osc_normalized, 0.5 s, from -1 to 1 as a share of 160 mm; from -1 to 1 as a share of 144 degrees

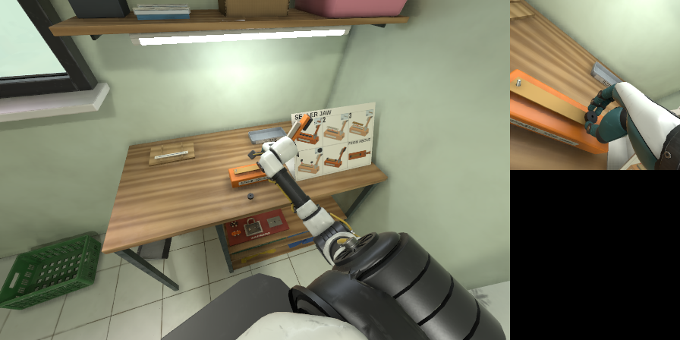R 518 -426 887, 13 -7 -99, 91 -38 14, 19, tips 16 30 124, 24 64 126, 6 64 125, -10 41 57, -22 41 52. Base. Head -34 45. Camera 75 -50 1449, 56 -39 -73, -56 -83 2

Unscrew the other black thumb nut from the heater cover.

[0.000, 0.005, 0.007, 0.001, -0.003, 0.060, 0.91, -0.008, -0.019, 0.007, 0.000, 0.000, 0.000, 0.001, 0.008, 0.007, 0.002, 0.005, -0.006, 0.000, 0.000, 0.000, 0.000, 0.000, 0.000, 0.000, 0.000]
